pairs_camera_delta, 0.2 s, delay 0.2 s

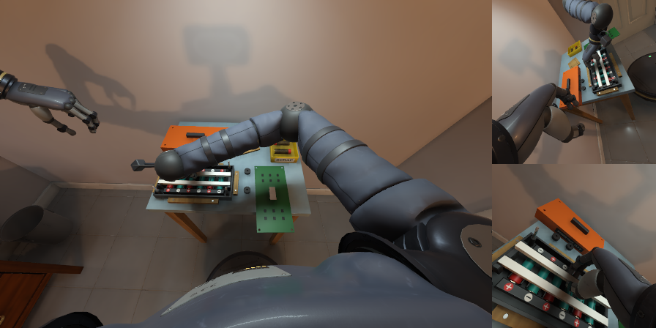R -187 31 603, 0 57 82, 1 -82 57, 9, tips 15 34 125, 24 59 125, 7 58 126, -10 42 56, -22 42 51. L -475 -100 473, 0 57 82, -95 26 -18, 38, tips 15 -21 124, 23 -73 126, 6 -73 125, -10 -40 66, -21 -39 60. Base. Head -14 55. Camera 563, 0 -57 -82

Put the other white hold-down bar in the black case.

R: position x=+0 y=+0 z=+5 rotation rx=+0.0 ry=+0.0 rz=+0.1 grip=-9 thumb thumb_x=+1 thumb_y=+16 thumb_z=-5 index index_x=-1 index_y=-6 index_z=-2 middle middle_x=-1 middle_y=-8 middle_z=-3 ring ring_x=+0 ring_y=+0 ring_z=+0 little little_x=+1 little_y=+0 little_z=+0 | L: position x=+0 y=+0 z=+0 grip=+1 thumb thumb_x=+0 thumb_y=+0 thumb_z=+0 index index_x=+0 index_y=+0 index_z=+0 ring ring_x=+0 ring_y=+0 ring_z=+0 little little_x=+0 little_y=+0 little_z=-1 | base forward=+0 left=+0 turn_left=+0.0
